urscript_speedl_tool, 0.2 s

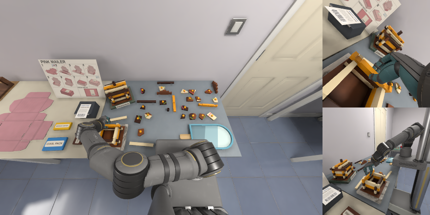R -342 639 265, 0 100 -1, -2 1 100, 10, tips 12 28 104, 18 51 105, 3 51 105. Base. Head 0 58. Camera 745, 0 85 53, 100 0 0

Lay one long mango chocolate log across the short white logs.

speedl(in_tool([0.000, 0.000, 0.000, 0.00, 0.00, 0.00]), a=5)
rq_move(255)
set_thumb([-0.002, -0.024, 0.009])
set_index([0.001, 0.016, 0.007])
set_middle([-0.001, 0.008, 0.003])
set_base([0.000, 0.000, 0.00])
set_head([0.00, 0.00])
